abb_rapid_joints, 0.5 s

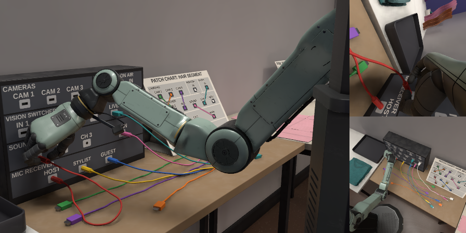R joints -71 32 83 31 -73 -90, 223 716 889, 31 55 -78, -87 50 0, 8, tips 22 37 128, 24 76 131, 8 52 85, -13 50 74. Torso joints 580. Base. Camera -597 243 1205, 96 15 -22, 16 -99 0
MoveAbsJ [-71.1,32.0,83.0,31.3,-73.1,-90.4], vmax, fine, tool0;
g_MoveTo 7.9;
Set_thumb [22.4,36.6,128.5];
Set_index [23.9,75.5,130.5];
Set_middle [8.2,51.6,85.4];
Set_ring [-13.3,50.4,74.3];
Set_torso [579.9];
Set_base [0.0,0.0,0.0];

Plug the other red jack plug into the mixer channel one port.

MoveAbsJ [-71.4,29.0,87.4,30.9,-74.3,-89.3], vmax, fine, tool0;
g_MoveTo 6.8;
Set_thumb [22.6,37.1,128.4];
Set_index [23.9,73.8,130.6];
Set_middle [7.5,52.2,89.1];
Set_ring [-13.3,48.4,79.3];
Set_base [0.1,0.0,0.0];
